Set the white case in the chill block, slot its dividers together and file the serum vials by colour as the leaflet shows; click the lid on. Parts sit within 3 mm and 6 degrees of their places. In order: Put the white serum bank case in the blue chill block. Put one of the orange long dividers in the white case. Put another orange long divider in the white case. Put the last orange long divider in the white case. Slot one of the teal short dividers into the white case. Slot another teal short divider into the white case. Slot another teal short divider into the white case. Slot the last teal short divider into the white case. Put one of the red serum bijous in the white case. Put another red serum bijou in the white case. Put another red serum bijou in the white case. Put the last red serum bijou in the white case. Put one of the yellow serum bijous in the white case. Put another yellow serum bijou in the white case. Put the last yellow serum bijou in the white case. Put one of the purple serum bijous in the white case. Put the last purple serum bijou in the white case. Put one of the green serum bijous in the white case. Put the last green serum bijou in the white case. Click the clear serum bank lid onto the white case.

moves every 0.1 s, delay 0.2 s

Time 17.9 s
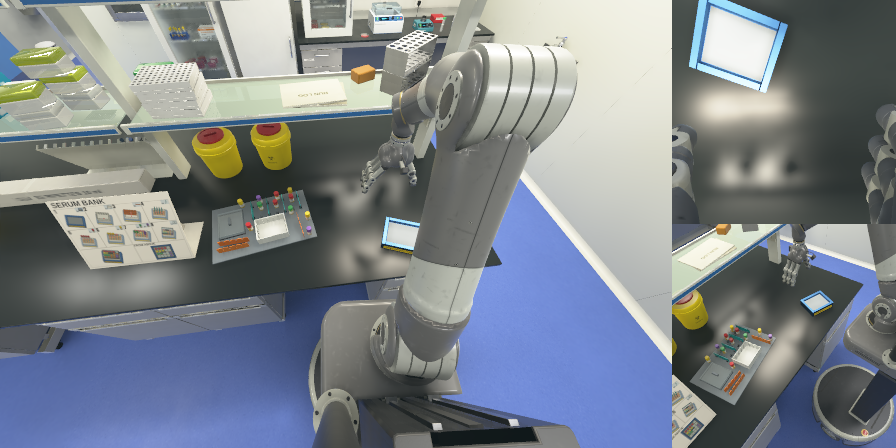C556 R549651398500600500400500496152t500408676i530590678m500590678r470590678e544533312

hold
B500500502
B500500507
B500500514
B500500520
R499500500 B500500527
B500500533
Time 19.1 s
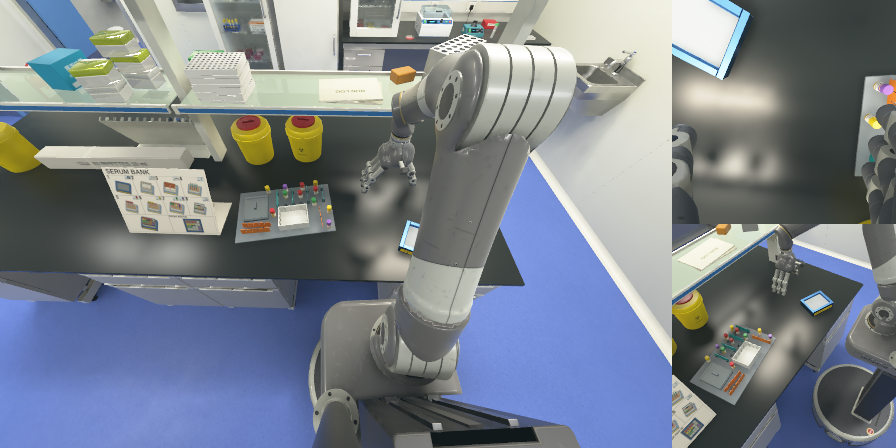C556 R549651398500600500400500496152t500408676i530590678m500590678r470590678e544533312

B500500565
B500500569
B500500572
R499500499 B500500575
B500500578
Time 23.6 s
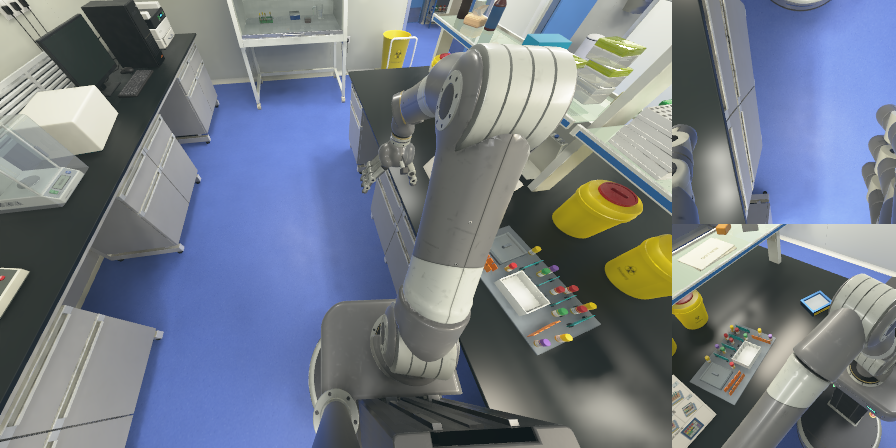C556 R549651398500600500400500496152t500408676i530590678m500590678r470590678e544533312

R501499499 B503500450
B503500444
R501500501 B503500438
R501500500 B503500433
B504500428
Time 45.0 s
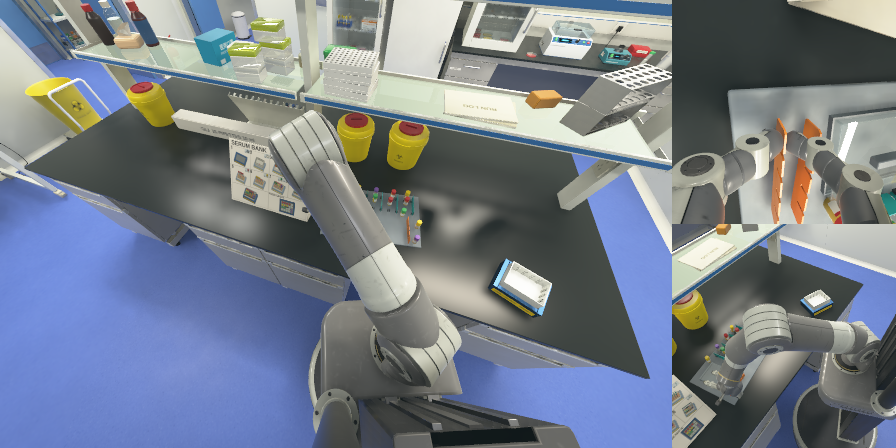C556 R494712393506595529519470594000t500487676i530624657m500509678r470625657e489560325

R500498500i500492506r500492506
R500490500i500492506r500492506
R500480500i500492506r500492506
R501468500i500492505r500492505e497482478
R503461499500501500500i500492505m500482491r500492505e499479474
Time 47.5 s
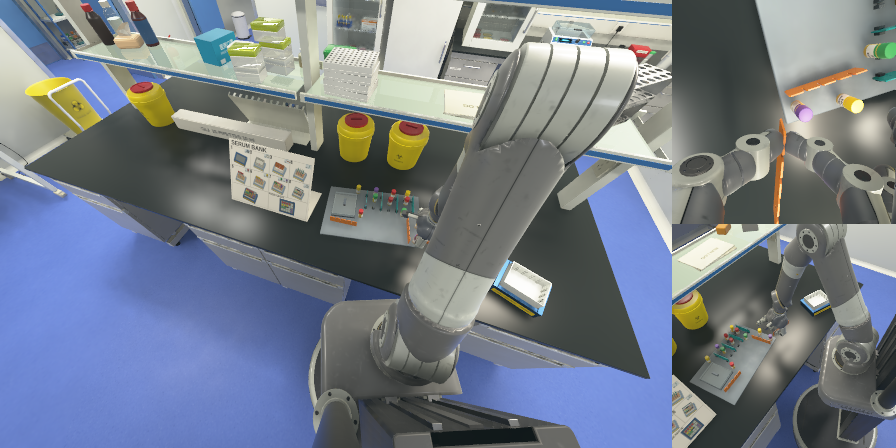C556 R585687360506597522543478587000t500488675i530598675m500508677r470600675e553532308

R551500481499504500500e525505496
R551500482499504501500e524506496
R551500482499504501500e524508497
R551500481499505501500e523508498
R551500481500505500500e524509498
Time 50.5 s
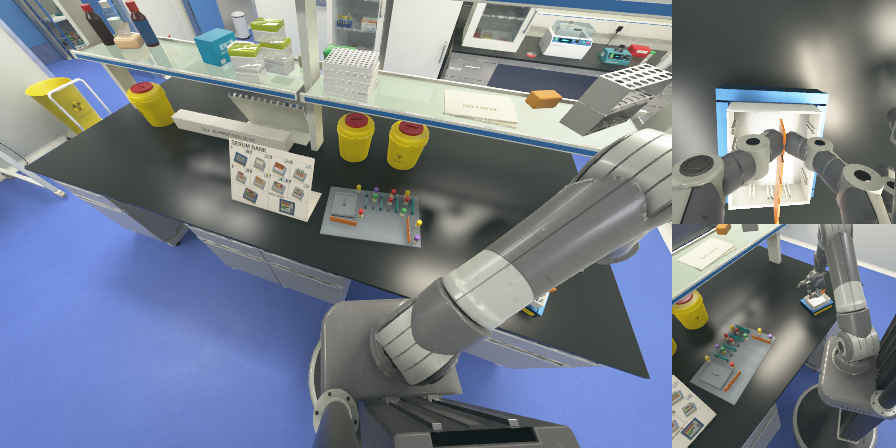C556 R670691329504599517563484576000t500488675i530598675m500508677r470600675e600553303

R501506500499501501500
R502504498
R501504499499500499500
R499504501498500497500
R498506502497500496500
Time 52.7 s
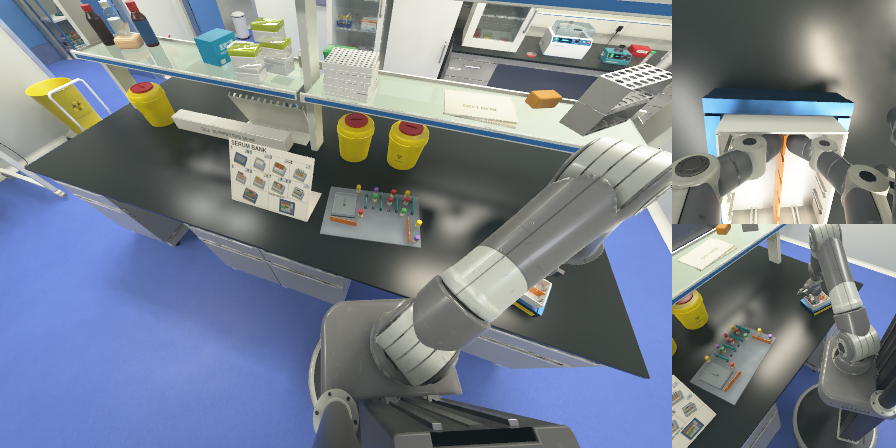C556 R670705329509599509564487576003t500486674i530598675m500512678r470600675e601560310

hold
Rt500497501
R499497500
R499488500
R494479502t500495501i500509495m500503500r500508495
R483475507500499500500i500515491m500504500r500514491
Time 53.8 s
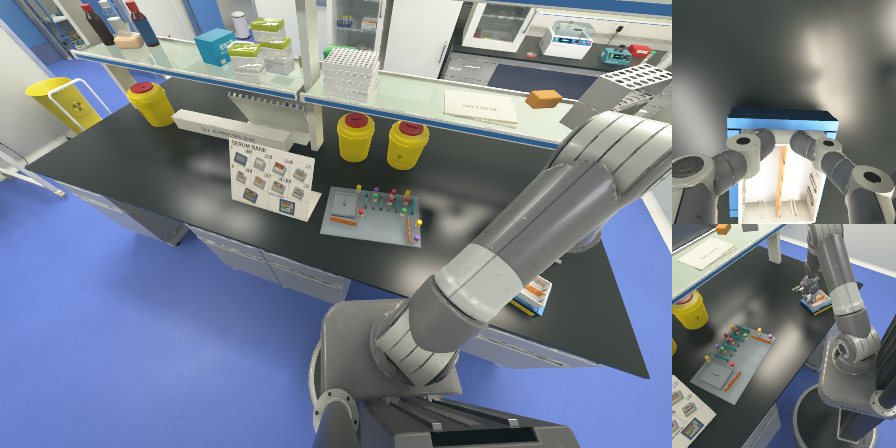C556 R655693335509599509561487578013t500480676i530617664m500516678r470617663e587548311

R453500521500497501500i500505496r500502498e472490510
R452500521499496501500i500504496
R451500521499496501500i500502498r500501499
R451500521500496501500
R451500521500496501500
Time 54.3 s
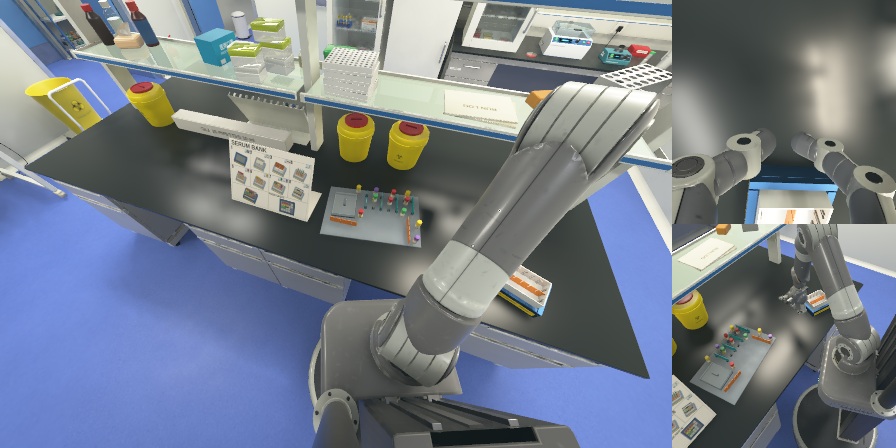C556 R632693346508599509556488582013t500480676i530623658m500517678r470624658e575543315

R452500521500496500500
R452500521500496500500
R452500520500497501500
R452500520500497501500
R452500520500496501500
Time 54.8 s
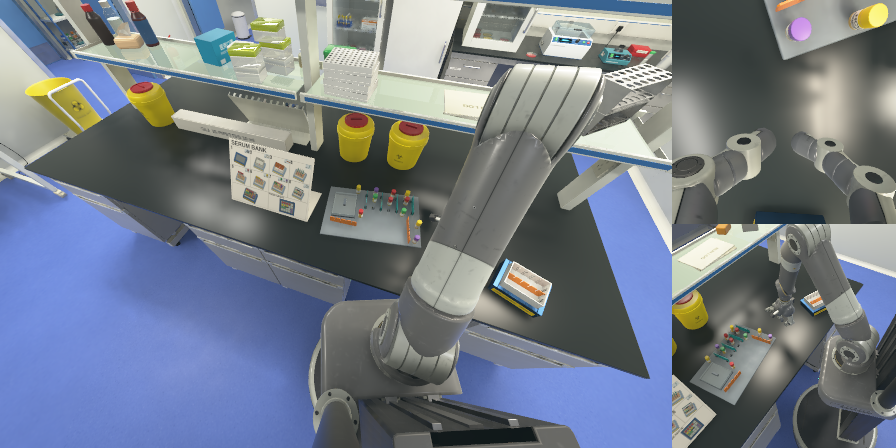C556 R605693357507599510550488586013t500480676i530625657m500517678r470625657e560540318

R452500521500496501500
R452500521499496500500
R452500521499496500500
R452500521500496501500
R452500520500496501500
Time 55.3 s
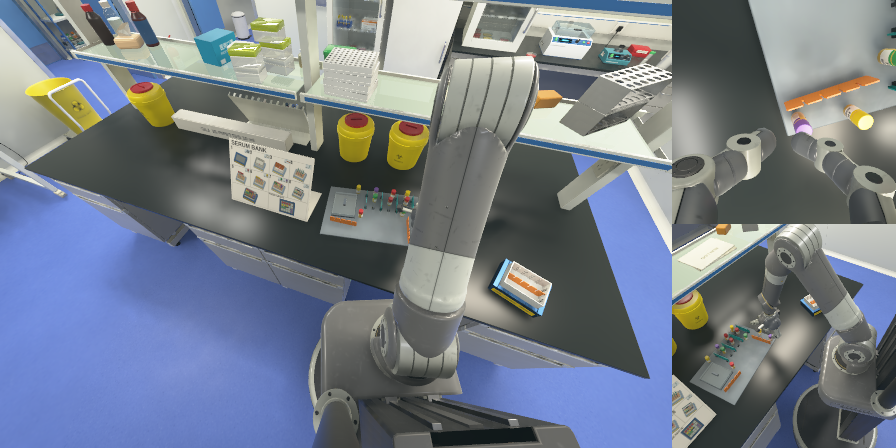C556 R578693369506599509544489589013t500480676i530625657m500517678r470625657e543539321

R452500520500496500500
R451500521500496500500
R451500520500497501500
R453499520500497501500
R453500520500496501500e471509502
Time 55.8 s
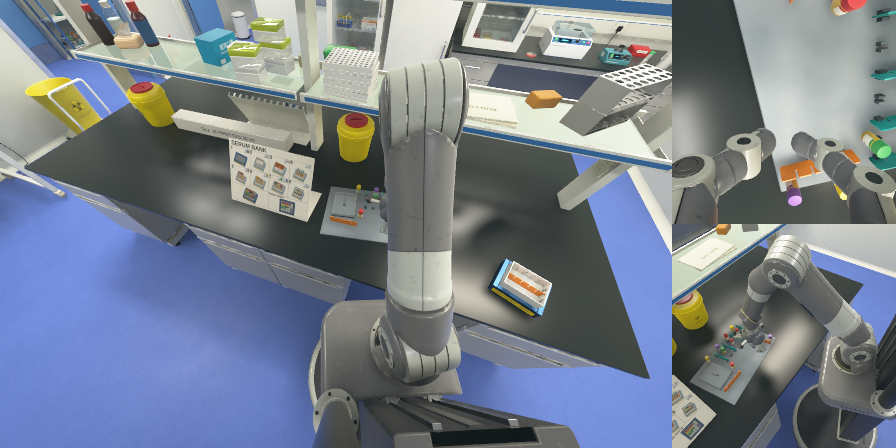C556 R551693380505599509537490592013t500480676i530625657m500517678r470625657e526542323

R452500521500496501500
R453501520500496500500
R455501519501496500500
R458503517501497501500
R461506517500497501500
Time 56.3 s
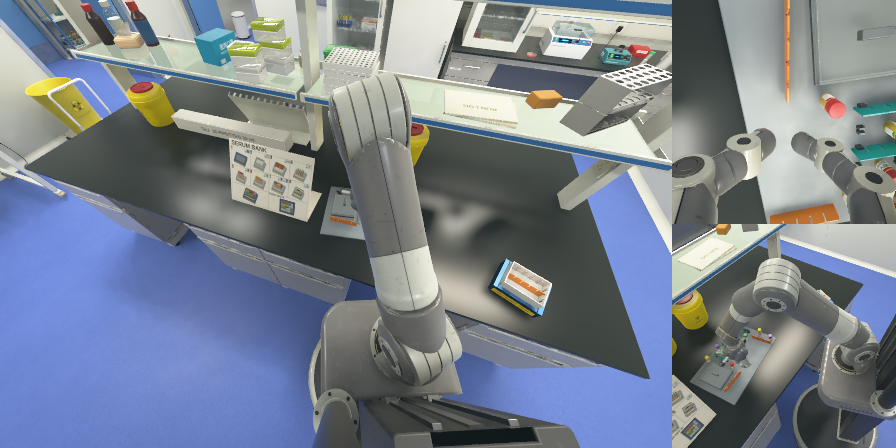C556 R524693392504600509531490595013t500480676i530625657m500517678r470625657e510547324

R467509514500497500500
R479512509
R490512504
hold
R500502500
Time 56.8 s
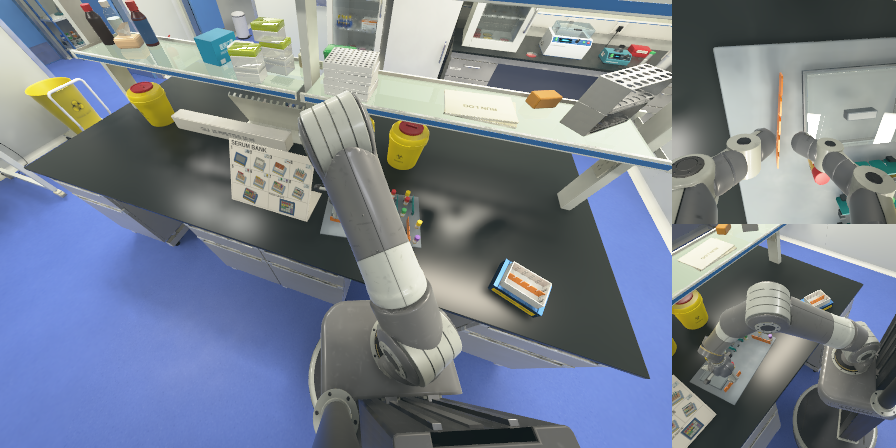C556 R505697399503600509526490596013t500480676i530625657m500517678r470625657e501554327

hold
hold
hold
hold
R501499500
hold
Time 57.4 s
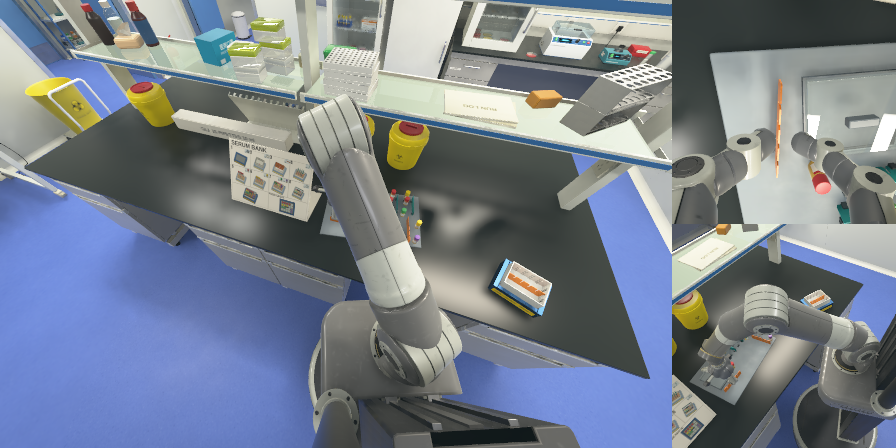C556 R504699400503599510526490596013t500480676i530625657m500517678r470625657e500556328

R501500500
hold
hold
R500508500
R500516500
R500521501
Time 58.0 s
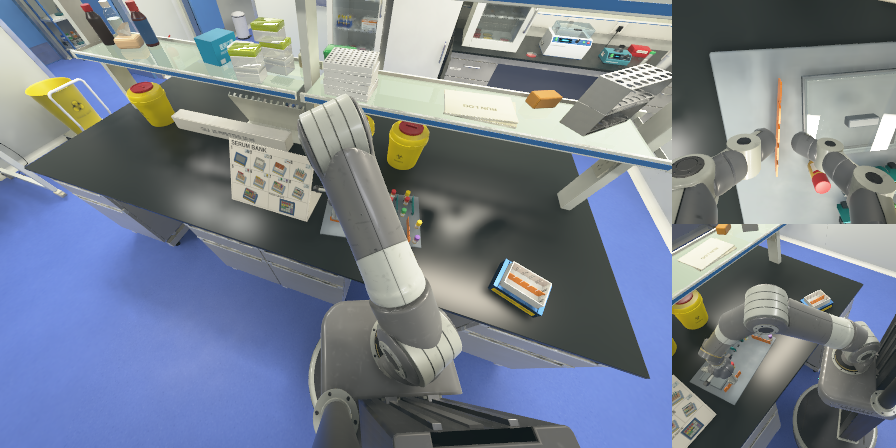C556 R504699400503599510526490596013t500480676i530625657m500517678r470625657e500555328

R500522500t500504500m500497500
R500520500m500496500
R500516500t500504500
R500509500t500504500m500496500
Rt500504500m500496500
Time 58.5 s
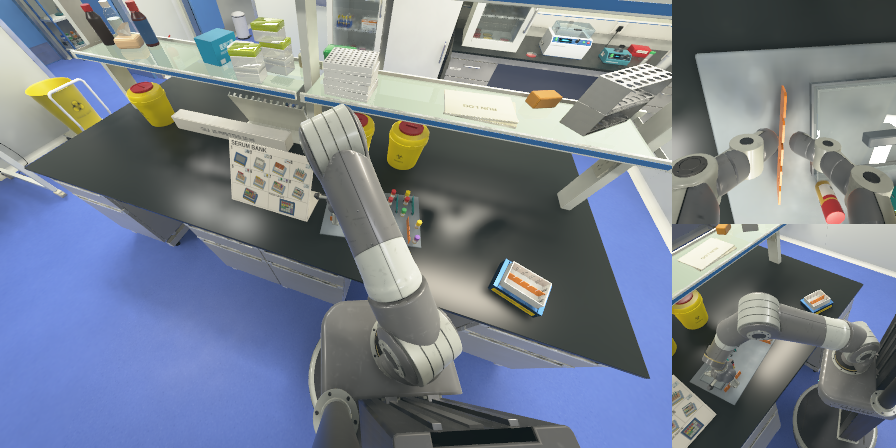C556 R504711400503600509526490596007t500484676i530625657m500514678r470625657e499563334

Rt500504500
Rt500504500m500496500
R500498500t500504500m500496500
R500490500t500502499i500499501m500496498r500499501
R500479500t500507496i500494505m500489494r500494505
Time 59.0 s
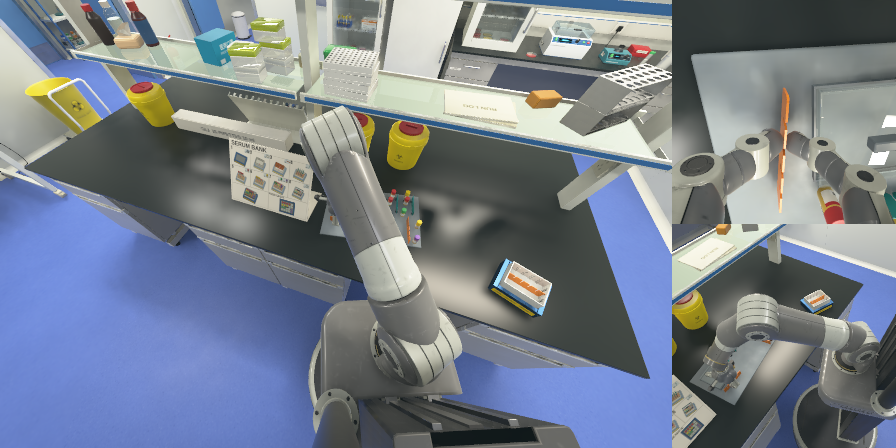C556 R504712400503599510526490596000t500488676i530625657m500511678r470625657e499563335

R501467500t500511494i500493506m500482490r500493506
R503460499t500512494i500493506m500482491r500492506
R513462494500501501500i500492506m500482492r500492506
R527469489499502501500i500492506r500492506
R539479485499503500500i500492506r500492505
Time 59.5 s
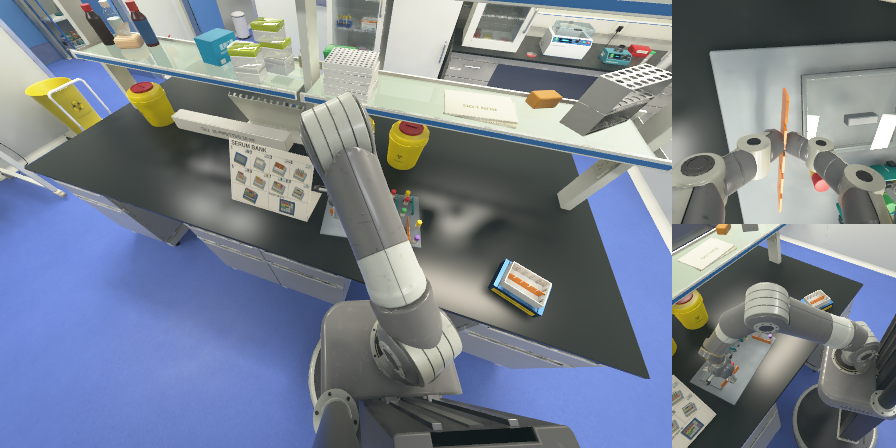C556 R507694399502599511527489596000t500489675i530617664m500509677r470616664e503552326

R545488483500503500500i500492505r500492505
R548495481500504501500i500492505r500492505
R550498480499504501500r500492505
R551499479499504500500i500494503r500492505
R551500479500504500500i500495503r500492504e524492497
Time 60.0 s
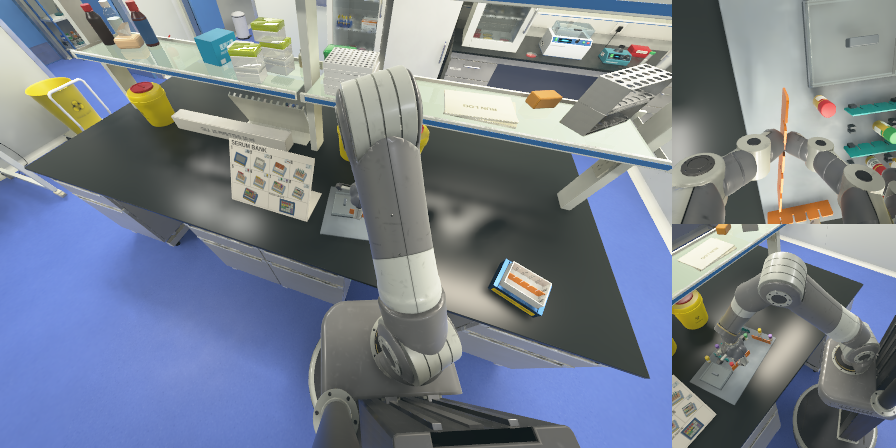C556 R528688390501599510532490594000t500489675i530606671m500509677r470605671e514543322

R551500480500503500500
R551500480500504500500i500496502
R551500480500504500500i500498501r500497501
R551500479500504500500
R550500479500504500500i500499500
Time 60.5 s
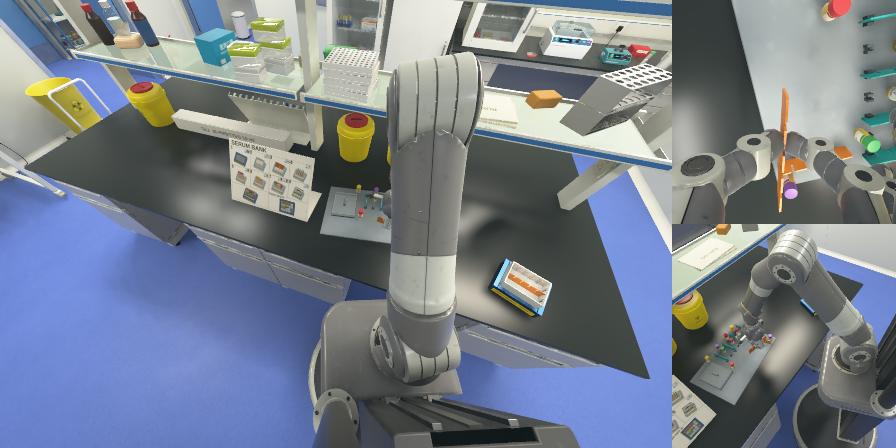C556 R560688378501599511540490591000t500489675i530598675m500509677r470596676e533538319

R550500480500504501500
R551500480500504501500
R551500479500504500500i500497501
R551500479500504500500
R551500480500504500500
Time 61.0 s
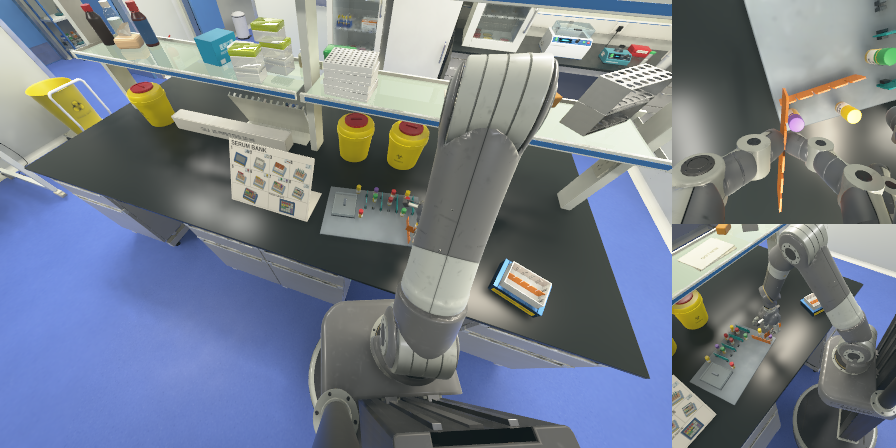C556 R588688366501599511547490588000t500489675i530597675m500509677r470594676e550537317

R551500480500504500500
R550499479500504500500
R550499479500503500500e526507497
R551500479500503500500e526508498
R551500480501504500500e528509497
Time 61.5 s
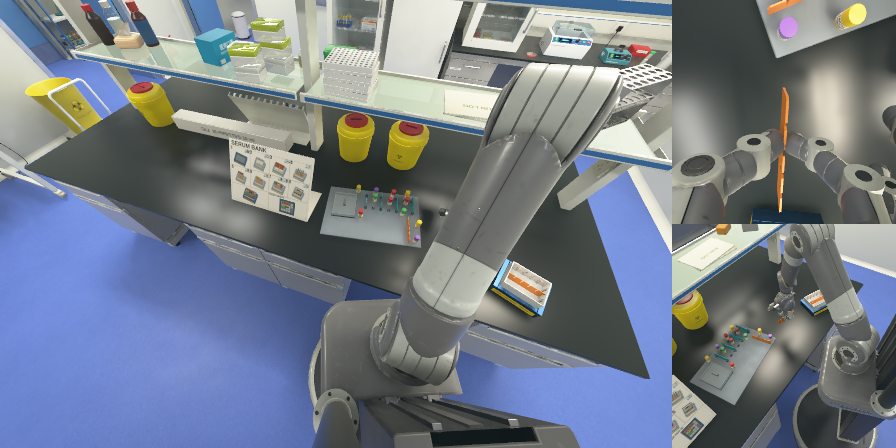C556 R616687355501599511553490584000t500489675i530595676m500509677r470594676e566540315

R551500480501504500500e528510497
R550500479501504500500e528512496
R550500479501504500500
R550500480500504500500
R550500480500504500500
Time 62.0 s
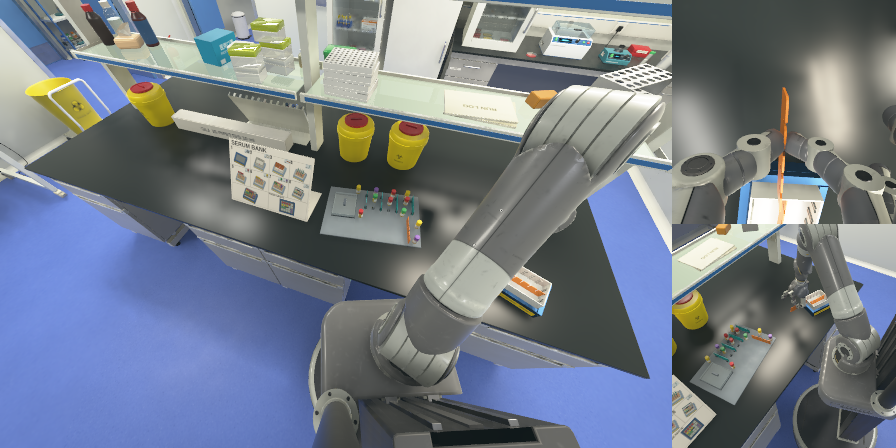C556 R645688343500599512559490580000t500489675i530595676m500509677r470594676e582546313

R549500480501504500500
R547501481501504500500
R544503482500503500500
R539505484500503500500
R529507488
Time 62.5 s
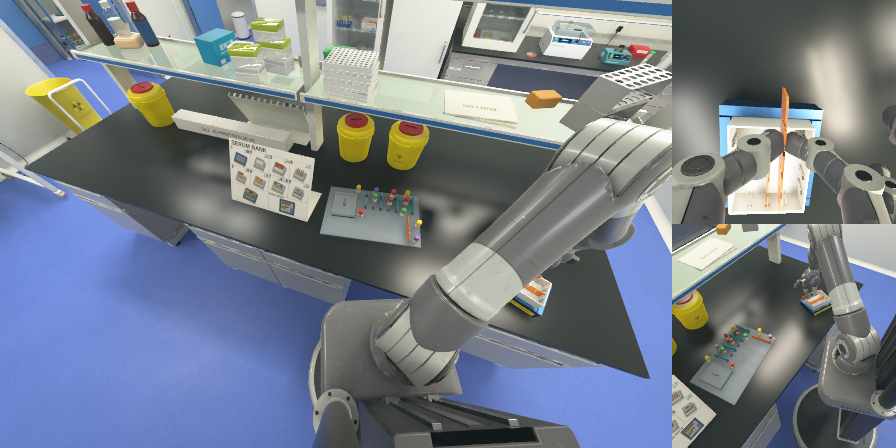C556 R671688333500599512564491576000t500489675i530595676m500509677r470594676e597556310

R518508492501501499500
R508505497501501499500
hold
hold
hold
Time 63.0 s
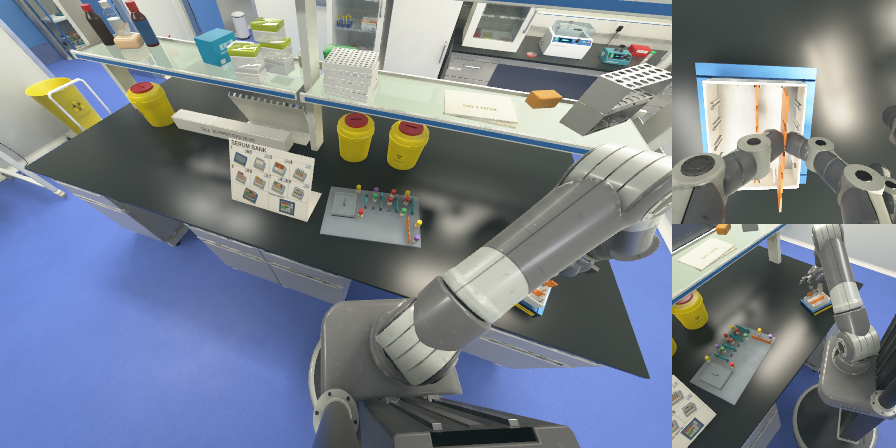C556 R680691329500599513566490574000t500489675i530595676m500509677r470594676e604561308

hold
hold
R499500500
hold
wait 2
R500507500499500500500
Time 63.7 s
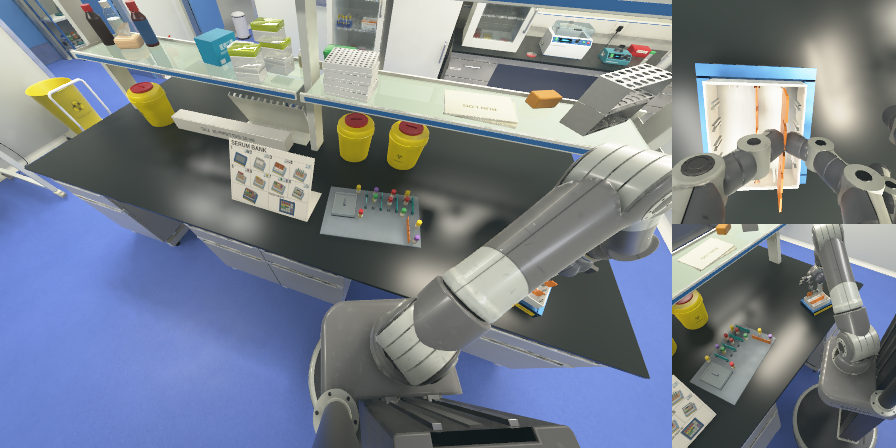C556 R680691329501599513566490574000t500489675i530595676m500509677r470594676e603561308

R499513499
R500511499
R502505498499500499500
R501503499499500498500
R499503501498500497500
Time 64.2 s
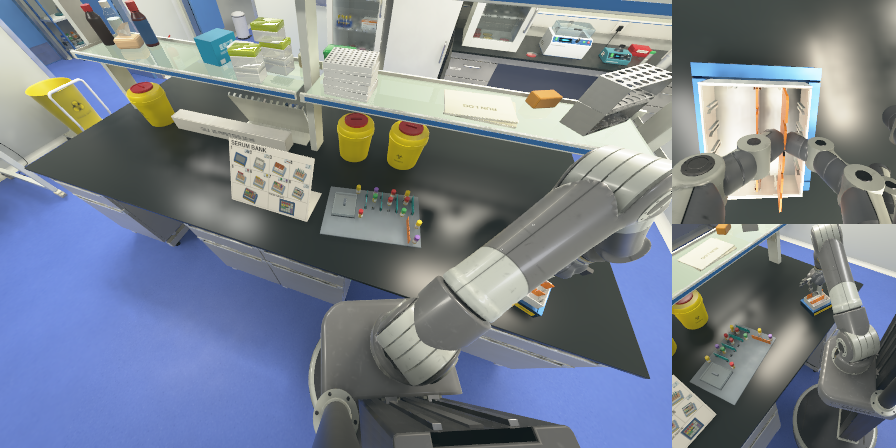C556 R680695328501599512566491574000t500489675i530595676m500509677r470594676e605563309

R498505501496500496500
R498506501496500496500
R498509502498500497500
R499510501t500509496m500486494
R499507500499500499500t500503499m500495498
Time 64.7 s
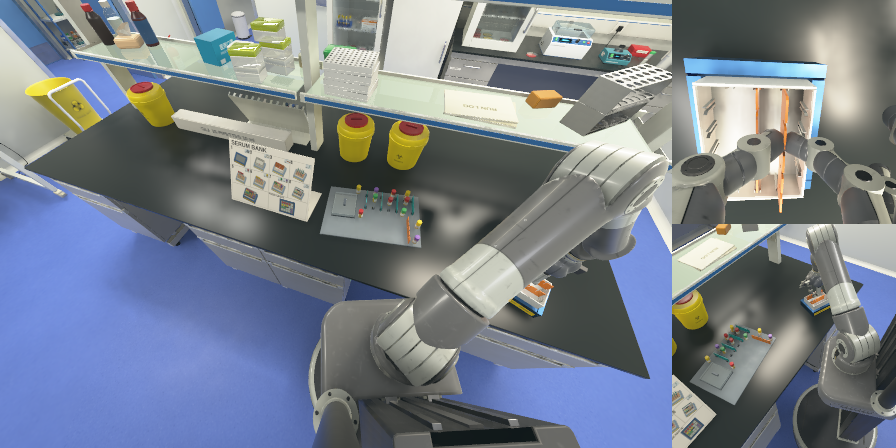C556 R680699329507600507566490575000t500489675i530595676m500509677r470594676e603564313

Rt500499500m500501500
Rt500498500m500502500
Rt500497500m500503500
hold
R500500500
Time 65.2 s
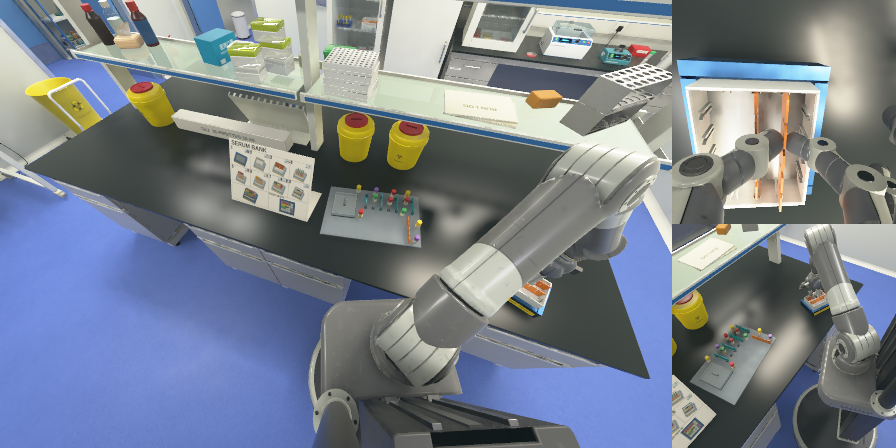C556 R680701329508599506565490575001t500487675i530595676m500511678r470594676e602565314

Rt500498500i500512494m500502500r500513494
Rt500498500i500517491r500520489
Ri500517490m500502500r500523486
Rt500498500i500516489
Ri500514489r500512491
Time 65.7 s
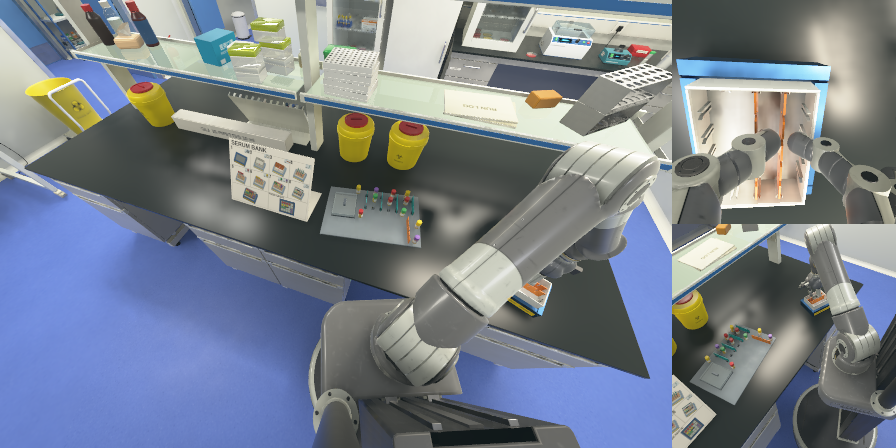C556 R680701329508599506565490575006t500484675i530609669m500514677r470612667e602565314

Ri500511491r500507494
R500498500
R500490500
R497483501t500498501m500502501
R484483509500504501500r500501499
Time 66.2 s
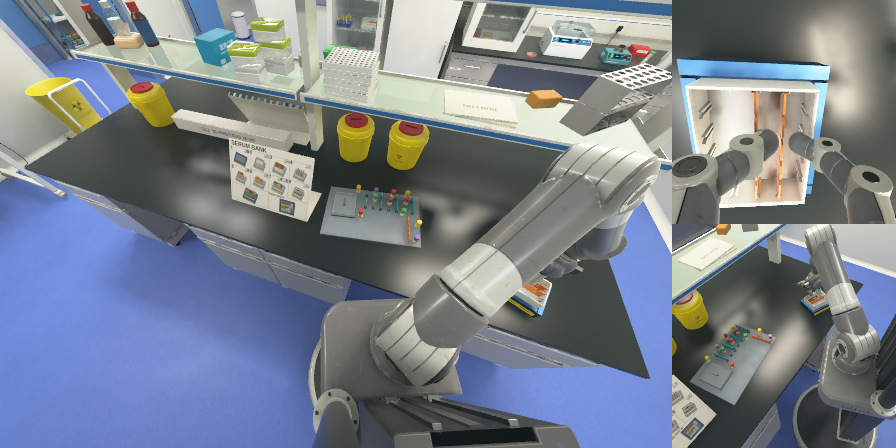C556 R680700329508600506565490575008t500483675i530623658m500515678r470623658e602565314

R470487518500509501500t500498500i500501500
R461492525500511500500t500499500
R457496526500512500500m500501500e465488521
R455499526500513500500
R455500526500513501500
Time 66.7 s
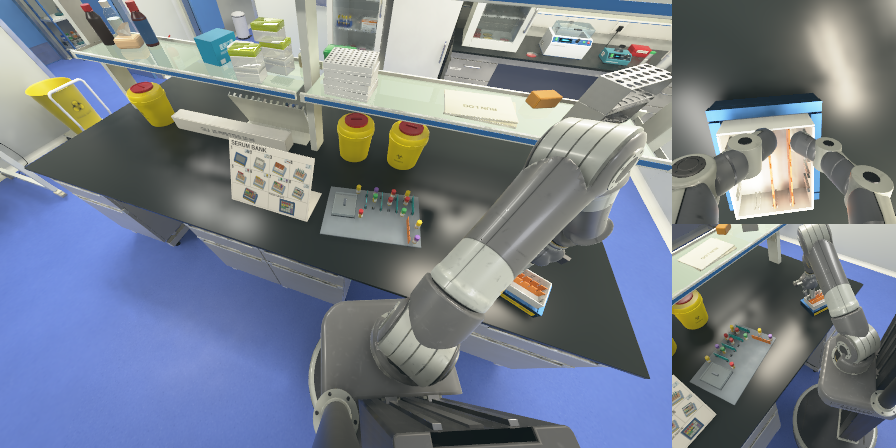C556 R666693337509599506575490565012t500481676i530625657m500516678r470624657e592557318

R455500527500513501500
R455500527499512500500
R454500528499512500500
R454500528500513501500
R454500527500513501500
